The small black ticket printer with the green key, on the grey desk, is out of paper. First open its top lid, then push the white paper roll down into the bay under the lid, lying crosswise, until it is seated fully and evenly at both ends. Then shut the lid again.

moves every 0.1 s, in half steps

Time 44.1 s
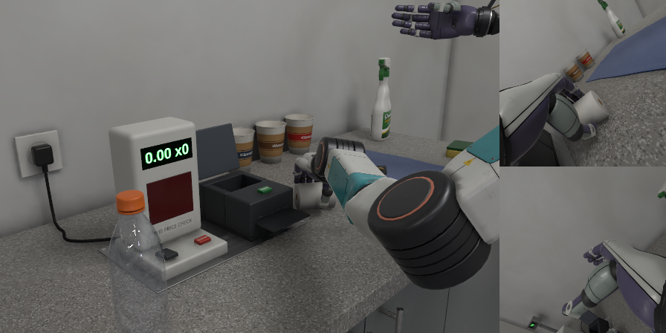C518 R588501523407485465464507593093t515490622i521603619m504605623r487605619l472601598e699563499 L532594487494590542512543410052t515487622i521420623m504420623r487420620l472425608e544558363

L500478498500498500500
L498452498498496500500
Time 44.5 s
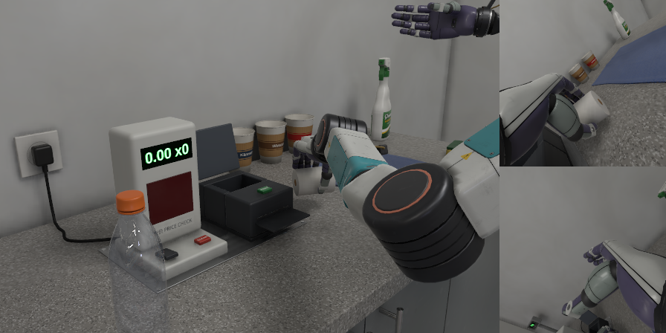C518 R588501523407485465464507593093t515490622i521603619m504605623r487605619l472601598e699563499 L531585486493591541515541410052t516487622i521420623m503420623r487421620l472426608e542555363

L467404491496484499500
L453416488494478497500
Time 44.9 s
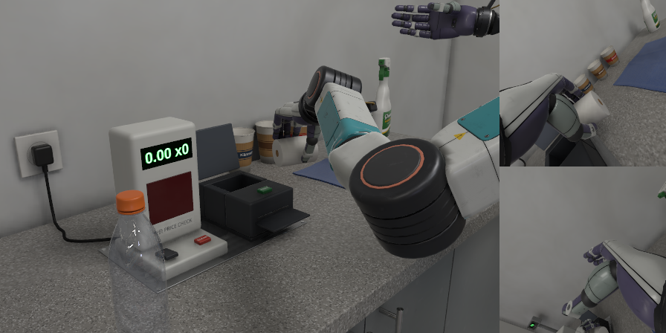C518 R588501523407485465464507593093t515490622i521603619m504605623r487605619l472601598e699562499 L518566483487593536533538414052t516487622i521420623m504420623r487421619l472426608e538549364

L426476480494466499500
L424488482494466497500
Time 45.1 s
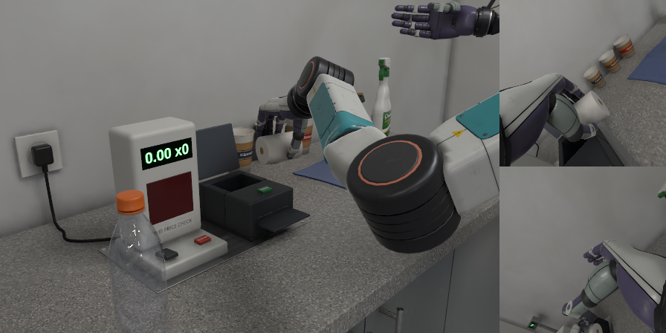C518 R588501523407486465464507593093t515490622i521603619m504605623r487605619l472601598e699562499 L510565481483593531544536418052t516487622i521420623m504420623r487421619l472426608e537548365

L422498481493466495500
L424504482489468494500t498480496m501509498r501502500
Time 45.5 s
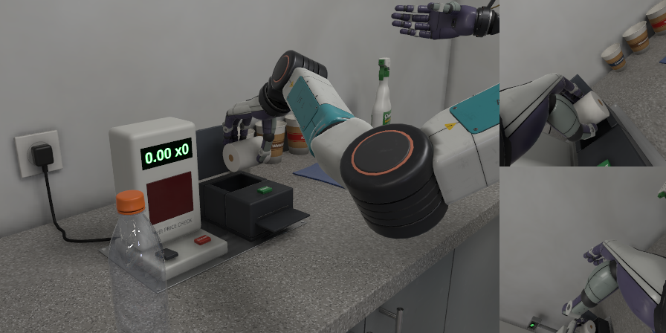C518 R588501523407486465464507593093t515490622i521603619m504605623r487605619l472601598e699562499 L494567477484597520563526427052t515487623i521421623m504420623r488420619l472426608e536546370

L463514491491488493500
L476510495493492495500
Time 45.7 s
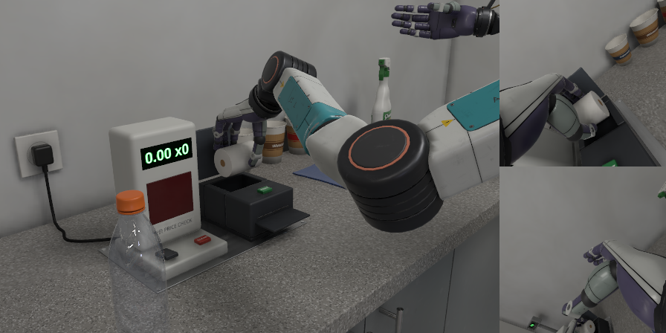C518 R588501523407486465464507593093t515490622i521603619m504605623r487605619l472601598e699562499 L490569476486598516567522429052t514487623i521421623m504420623r488420619l472426608e536546372

L490504497
L498500498
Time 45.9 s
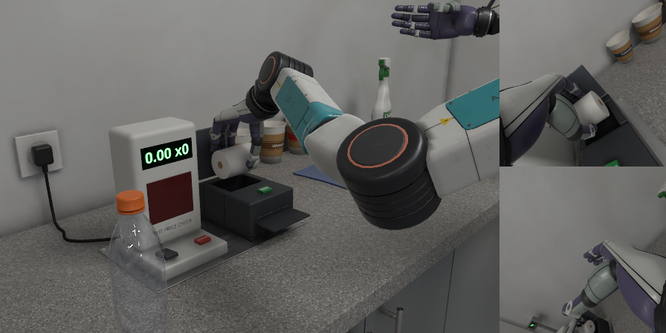C518 R588501523407486465464507593093t515490622i521603619m504605623r487605619l472601598e699562499 L489569476486598515567521429052t514487623i521421623m504420623r488420619l472426608e536545373

hold
hold
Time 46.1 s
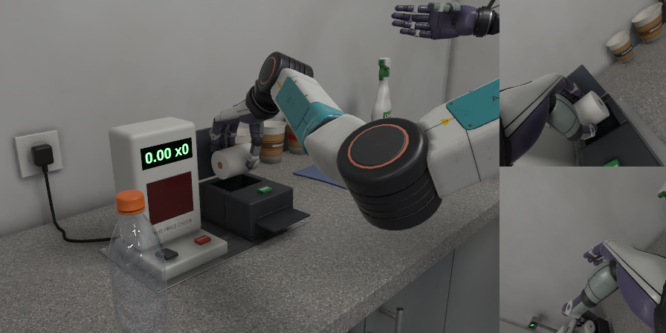C518 R588501523407486465464507593093t515490622i521603619m504605623r487605619l472601598e699562499 L489569475486598515567521429052t514487623i521421623m504420623r488420619l472426608e536545373

L502506502492498497500
L501516504485498492500
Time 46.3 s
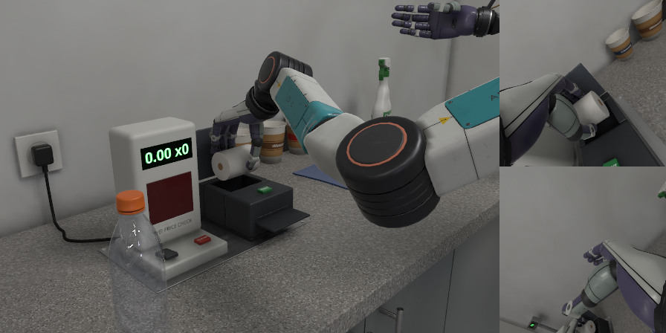C518 R588501523407486465464507593093t515490622i521603619m504605623r487605619l472601598e699562499 L490571476487599511568517429052t514487623i521421623m504420623r488420619l472426608e536545374

L499522504487498492500
L500522502493500495500
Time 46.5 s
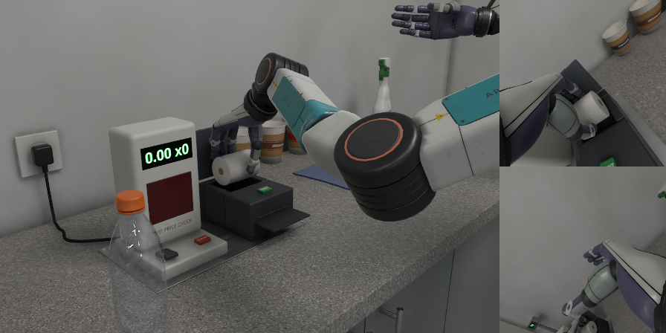C518 R588501523407486465464507593093t515490622i521603619m504605623r487605619l472601598e699562499 L489573476490599507569512428052t514487623i521421623m504420623r488420619l472426608e536545377

L500524500495500495500
L500524500495500495500t500480496i500512499r500502500
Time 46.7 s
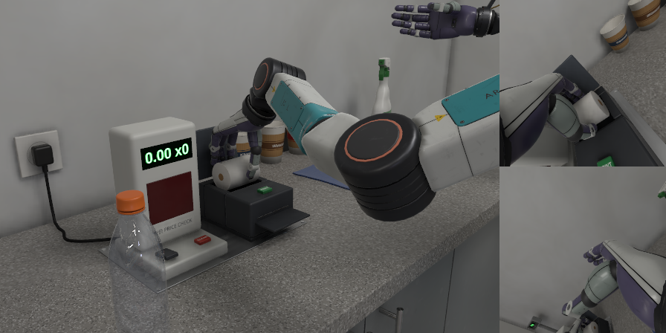C518 R588501523407486465464507593093t515490622i521603619m504605623r487605619l472601598e699562499 L489576476492600505569509428052t514487623i521421623m504420623r488420619l472426608e536545378

L500518500
L500512500498500500500
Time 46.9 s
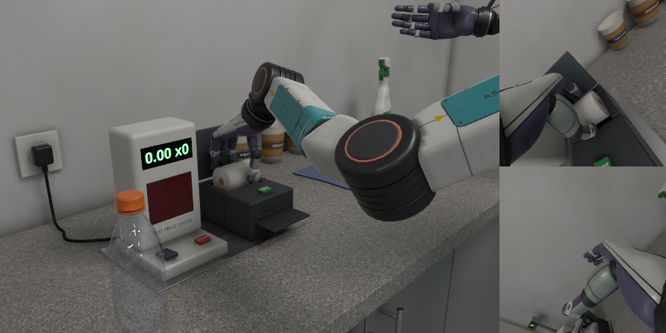C518 R588501523407486465464507593093t515490622i521603619m504605623r487605619l472601598e699562499 L489578476493600504569507428052t515487623i521421623m504420623r488420619l472426608e536546379

L500506498
hold
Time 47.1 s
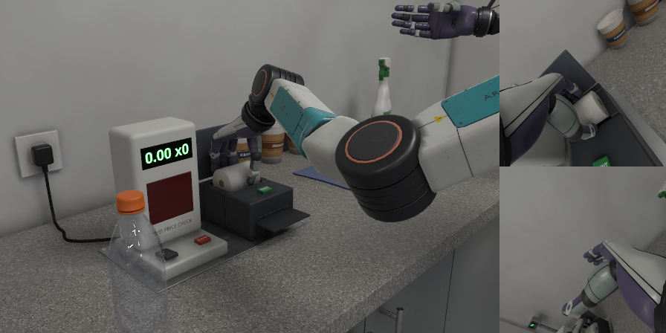C518 R588501523407486465464507593093t515490622i521603619m504605623r487605619l472601598e699562499 L489579476493600503569507428052t515487623i521421623m504420623r488420619l472426608e536546379

hold
Lt500490498i500506499m500504499r500501500
Lt500499500i500499500m500499500r500499500
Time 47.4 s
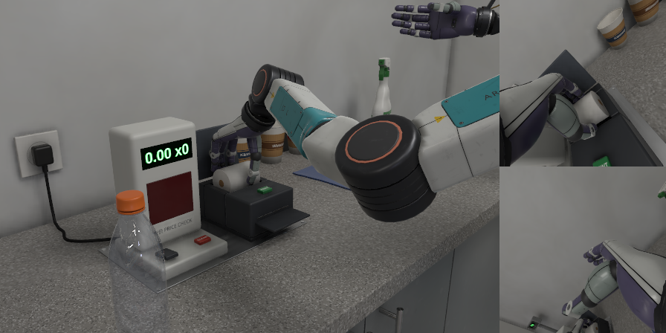C518 R588501523407486465464507593093t515490622i521603619m504605623r487605619l472601598e699562499 L489579476493600503569507428052t515487623i521420623m504420623r488420619l472426608e536546379

Lt500501500l500499500
L502498500r500499500
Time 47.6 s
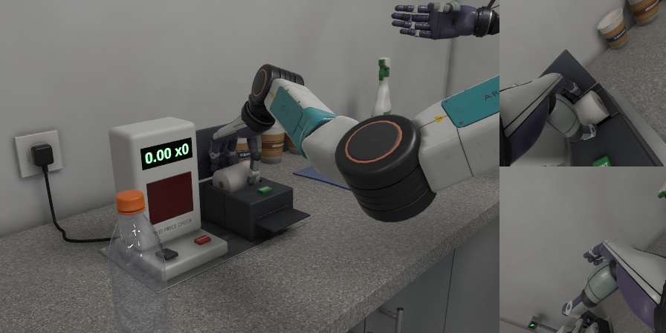C518 R588501523407486465464507593093t515490622i521603619m504605623r487605619l472601598e699562499 L489579476493600503569507428054t515488623i521419623m504419623r488419619l472426608e536546379

Lt500502500i500499500m500499500r500498500l500498500e496494499
Lt500504500i500494500m500495500r500495500l500492498
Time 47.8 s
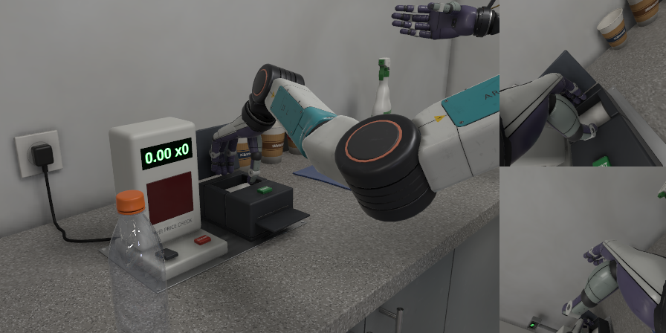C518 R588501523407486465464507593093t515490622i521603619m504605623r487605619l472601598e699562499 L490579476493600503569507428054t515488623i521419623m504419623r488419619l472425608e536545379

Lt500503500i500495500l500489498
Lt500501500m500497500l500492498
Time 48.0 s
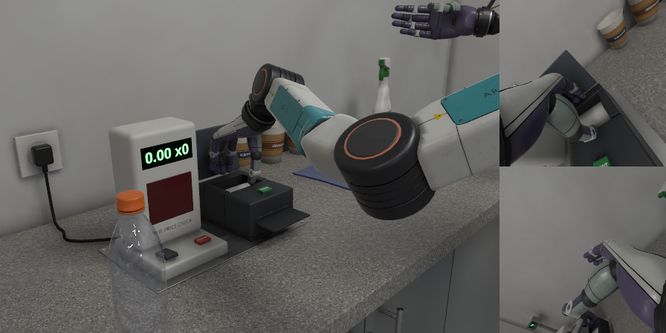C518 R588501523407486465464507593093t515490622i521603619m504605623r487605619l472601598e699562499 L489579476493600503569507428061t515491623i521415623m504415623r488415619l472418606e536545379

Li500501500l500495499
Li500501500
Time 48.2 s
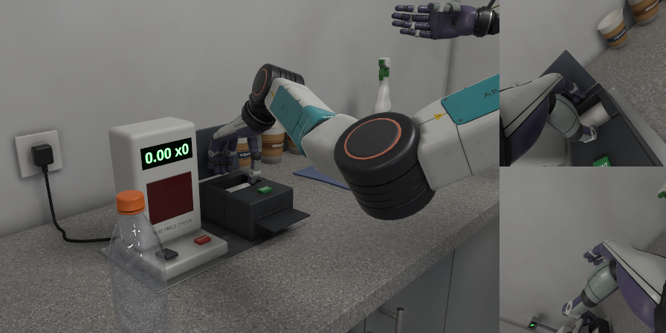C518 R588501523407486465464507593093t515490622i521603619m504605623r487605619l472601598e699562499 L489579476493600503569507428061t515491623i521415623m504415623r488415619l472414605e536545379

hold
hold
L502496500504502499500t500495500i500501500m500504500r500504500l500503501
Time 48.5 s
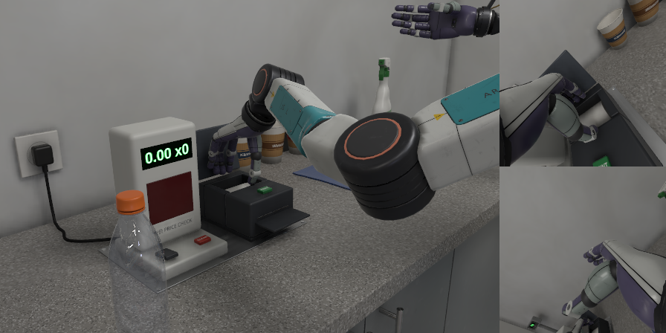C518 R588501523407486465464507593093t515490622i521603619m504605623r487605619l472601598e699562499 L489579476493600503569507428060t515491623i521416623m504415623r488415619l472413605e536545379

L502496498506502497500t500491500i500504500m500508500r500507500l500506502
Lt500489500i500508500m500510500r500510500l500509502
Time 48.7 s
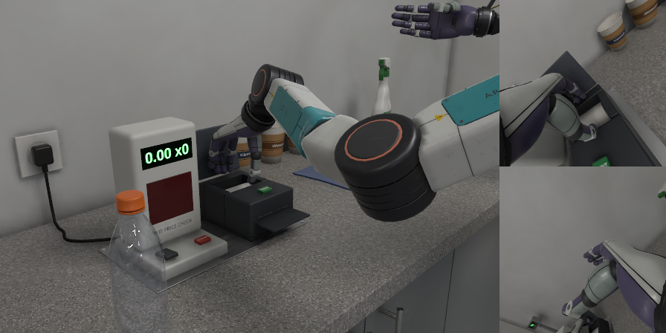C518 R588501523407485465464507593093t515490622i521603619m504605623r487605619l472601598e699562499 L490579476494600505569508428057t515488623i521416623m504417623r488416619l472415606e536545378

L500498500502500500500t500491499i500509499m500511499r500511500l500510502
Li500508499m500511499r500511500l500510501
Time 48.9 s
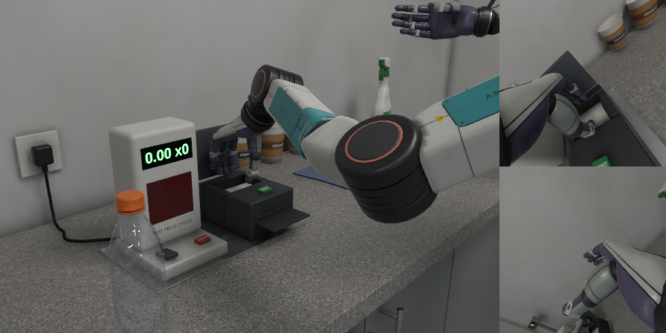C518 R588501523407486465464507593093t515490622i521603619m504605623r487605619l472601598e699562499 L490579476494600506569509428041t515480622i521423623m504425623r488424619l472422607e536545378

L500500500t500496500i500508500m500506500r500510500
L500504498t500497500i500509500m500505500r500505500l500504500
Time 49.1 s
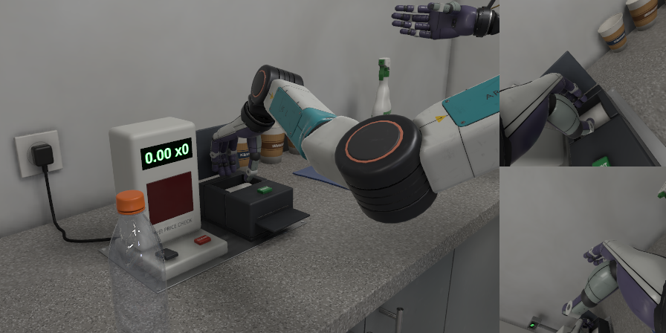C518 R588501523407486465464507593093t515490622i521603619m504605623r487605619l472601598e699562499 L490579476494600506569509428034t515478622i521427623m504431623r488431619l472428608e536546378

L500506498t500495500i500504500m500504500r500503500l500504500
L500510500i500503500
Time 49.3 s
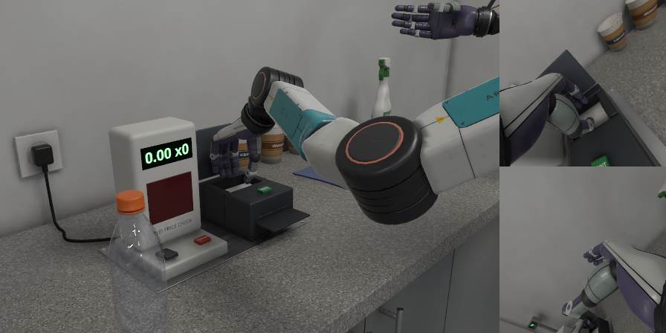C518 R588501523407486465464507593093t515490622i521603619m504605623r487605619l472601598e699562499 L490579476494600507569509428029t515476622i521432623m504432623r488433619l472429608e536546378

L502514500t500495500i500502500l500503500
L502516500t500499500i500499500
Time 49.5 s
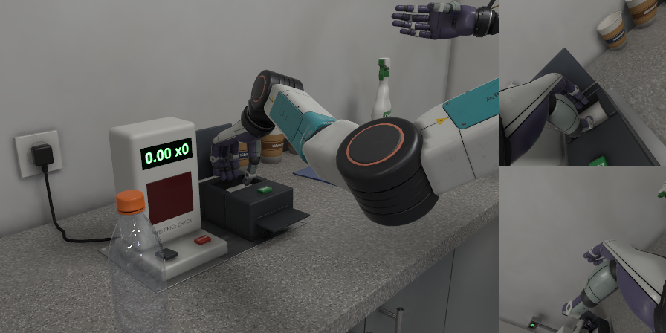C518 R588501523407486465464507593093t515490622i521603619m504605623r487605619l472601598e699562499 L490581476494600506569509428024t515473622i521433623m504435623r488434619l472432608e537546378

L500516500t501492498i500503500m500503500
L500514498t500498500i500502500m500500501
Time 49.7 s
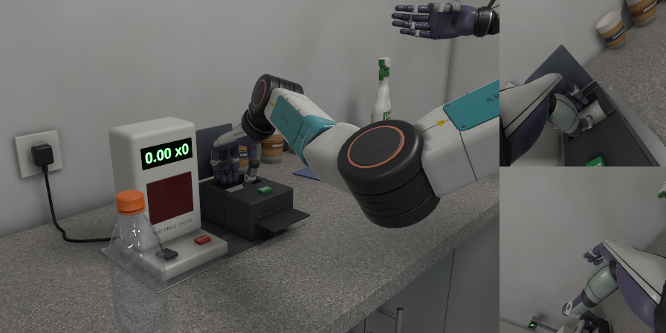C518 R588501523407486465464507593093t515490622i521603619m504605623r487605619l472601598e699562499 L490583476494600506569509428022t515471622i521433623m504435623r488434619l472432608e537547378

L500512498t500494499m500501500
Lt499502501m500499500
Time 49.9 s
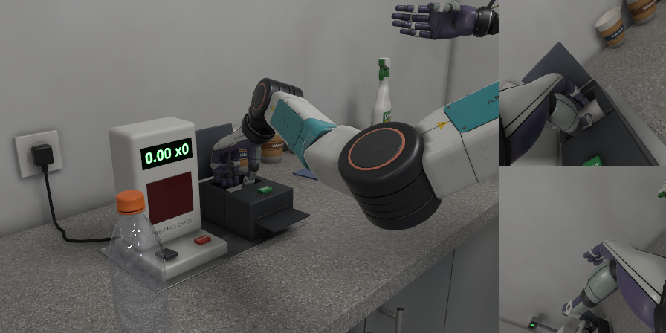C518 R588501523407486465464507593093t515490622i521603619m504605623r487605619l472601598e699562499 L490584476494600507569509428018t516468621i521435623m504436623r488434619l472432608e537548378

hold
Lm500499500
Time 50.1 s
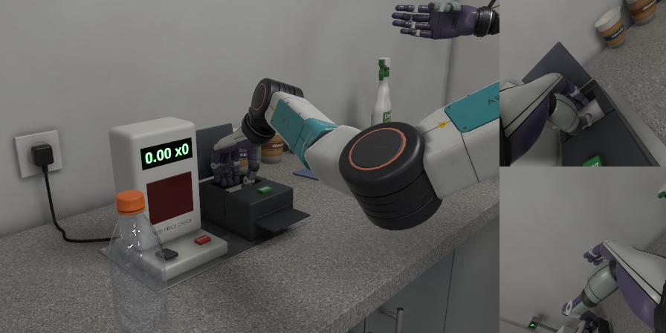C518 R588501523407485465464507593093t515490622i521603619m504605623r487605619l472601598e699562499 L490584476494600507569509428018t515468621i521435623m504436623r488434619l472432608e537548378

Lt499503501
L500500498
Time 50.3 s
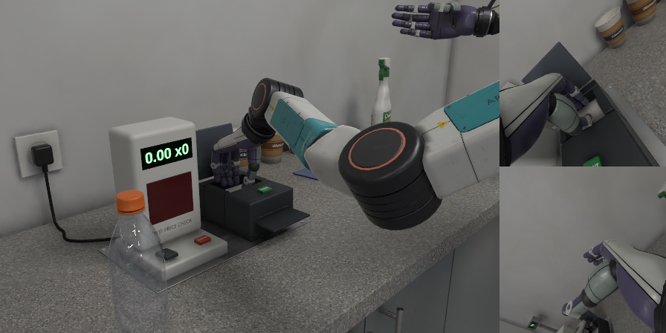C518 R588501523407485465464507593093t515490622i521603619m504605623r487605619l472601598e699562499 L490584476494600507569509428019t515469622i521435623m504435623r488434619l472432608e537548378

L499480496504500503500
L497452494509500507500
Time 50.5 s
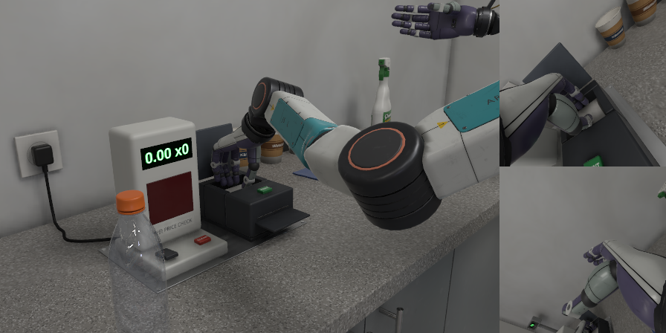C518 R588501523407486465464507593093t515490622i521603619m504605623r487605619l472601598e699563499 L490582476493599507568510428020t515470622i521435623m504435623r488434619l472432608e537547377

L495420493512500514500
L491402495516500516500t500499500
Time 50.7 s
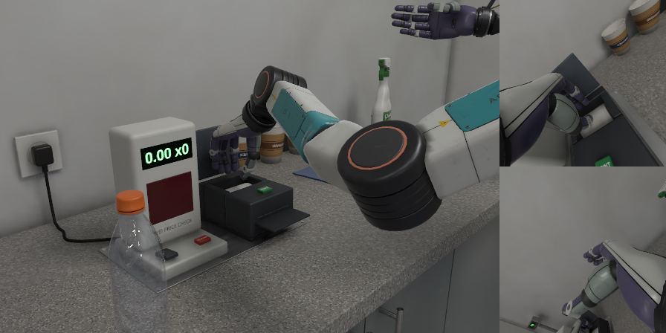C518 R588501523407485465464507593093t515490622i521603619m504605623r487605619l472601598e699563499 L489574475488599512568517429021t515471622i521435623m504435623r488434619l472432608e536546374

L485398506520500519500
L477404517523500521500
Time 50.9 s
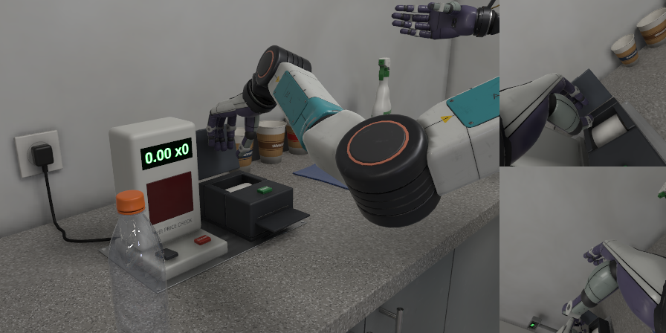C518 R588501523407485465464507593093t515490622i521603619m504605623r487605619l472601598e699562499 L487563476481596520566527430020t515470622i521435623m504435623r488434619l472432608e535544373

L469414532523500521500e492484513
L460430543521500521500
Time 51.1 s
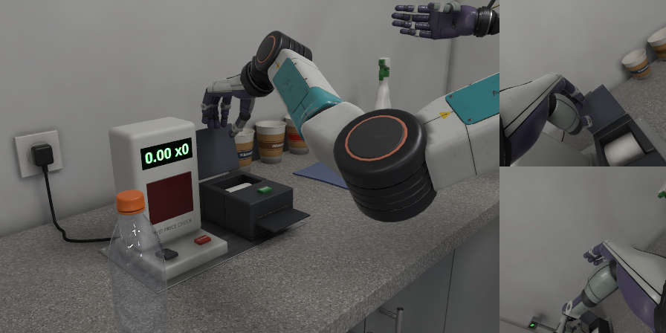C518 R588501523407486465464507593093t515490622i521603619m504605623r487605619l472601598e699563499 L483553480474592528564539433020t515470622i521435623m504435623r488434619l472432608e534542374

L453460550518500519500
L455490548514500514500
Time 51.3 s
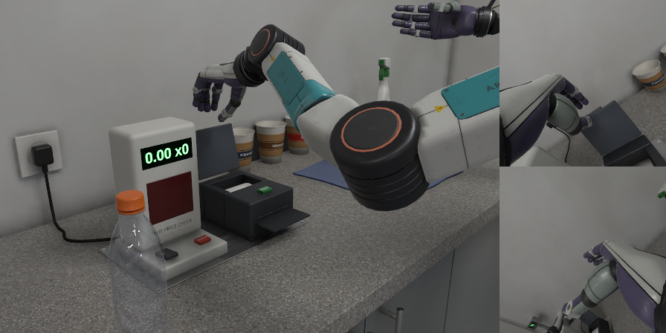C518 R588501523407486465464507593093t515490622i521603619m504605623r487605619l472601598e699563499 L478547485467588534561547436020t515470622i521435623m504435623r488434619l472433608e534541379

L469512534509500507500
L483524518505500505500
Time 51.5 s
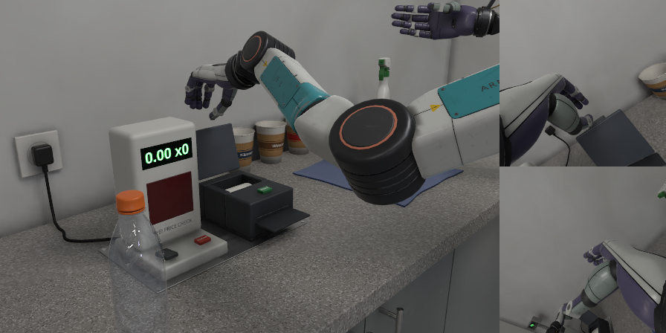C518 R588501523407486465464507593093t515490622i521603619m504605623r487605619l472601598e699563499 L474548489465586537559551438020t515470622i521435623m504435623r488434619l472433608e535542383

L494524503
L500520498
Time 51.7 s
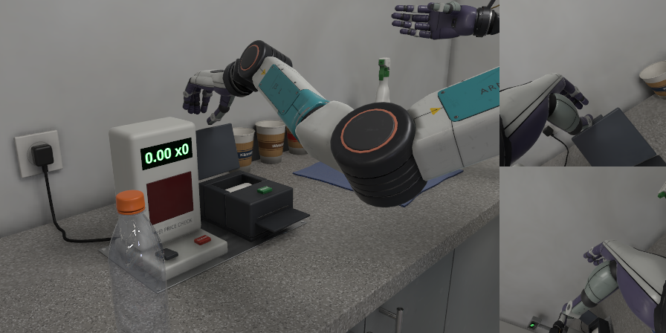C518 R588501523407486465464507593093t515490622i521603619m504605623r487605619l472601598e699563499 L473551491464585538558553438020t515470622i521435623m504435623r488434619l472433608e536543383

L503510496
hold
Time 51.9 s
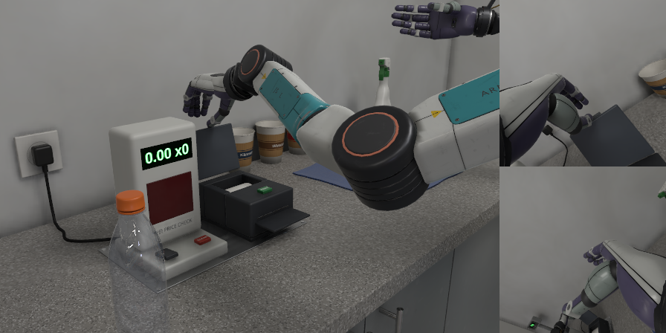C518 R588501523407486465464507593093t515490622i521603619m504605623r487605619l472601598e699563499 L473552490464585539558553438018t515469622i521435623m504435623r488434619l472433608e536544383

hold
Lt501502500
Lt501503500
hold
L500502500
Lt500504501
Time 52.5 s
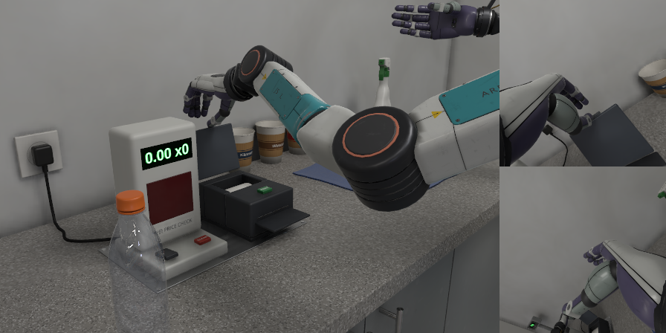C518 R588501523407486465464507593093t515490622i521603619m504605623r487605619l472601598e699563499 L473553490464585538558553438018t515468621i521435623m504435623r488434619l472433608e536544383

hold
Lt500505501
hold
Lt500506501
L505500497t500506502
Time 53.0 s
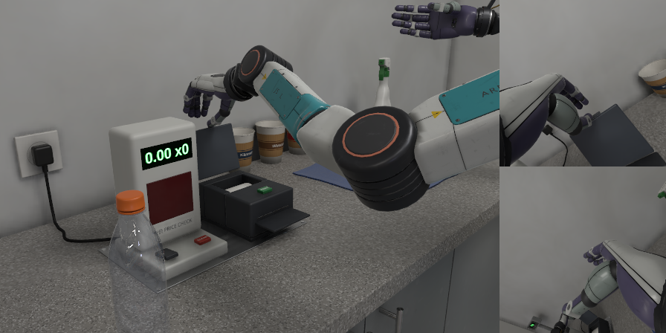C518 R588501523407486465464507593093t515490622i521603619m504605623r487605619l472601598e699563499 L473552490464585538558553438019t515469621i521435623m504435623r488434619l472433608e536544383

L512500489
L521500479
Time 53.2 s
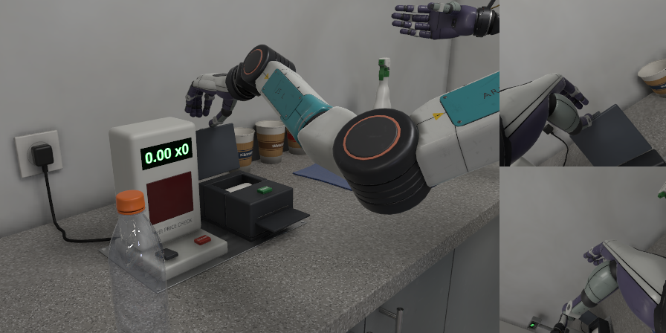C518 R588501523407485465464507593093t515490622i521603619m504605623r487605619l472601598e699563499 L475552489463585538558553438018t515468621i521435623m504435623r488434619l472433608e536544381

L530502470496500497500t501506502
L537506463495500495500t501508502
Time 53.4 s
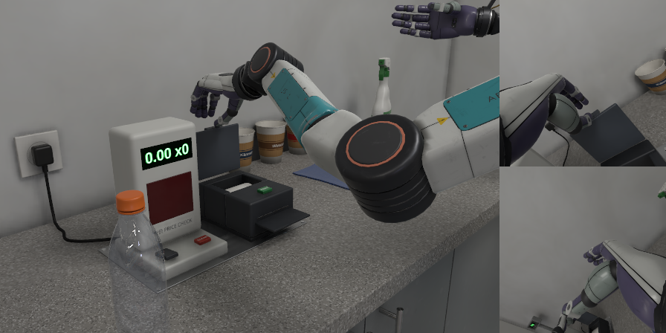C518 R588501523407485465464507593093t515490622i521603619m504605623r487605619l472601598e699563499 L478552485464586537559552438017t515467621i521435623m504435623r488434619l472433608e536545378

L540514457495500493500
L542524457495500493500t500509502e501506448
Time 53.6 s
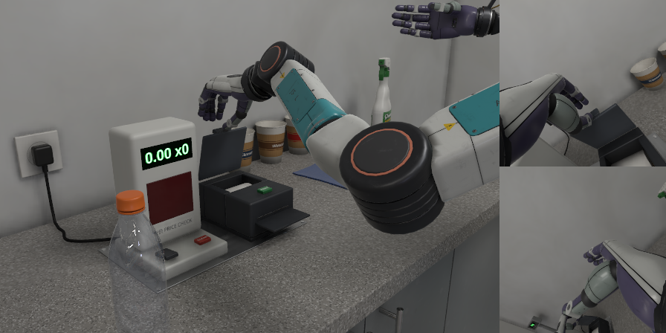C518 R588501523407485465464507593093t515490622i521603619m504605623r487605619l472601598e699563499 L483553480466587536560550437018t515468621i521435623m504435623r488434619l472433608e536546372

L540534459493500493500t500510502
L535544462493500493500
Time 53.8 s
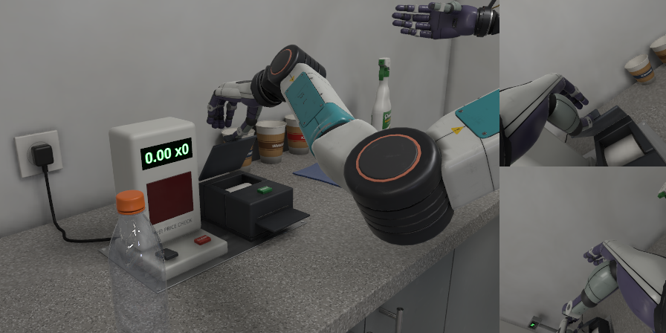C518 R588501522407485465464507593093t515490622i521603619m504605623r487605619l472601598e699563499 L488556475468589534561546436024t515474622i521435623m504435623r488434619l472433608e536547367

L531552468493500493500
L526556473495500495500t501501501
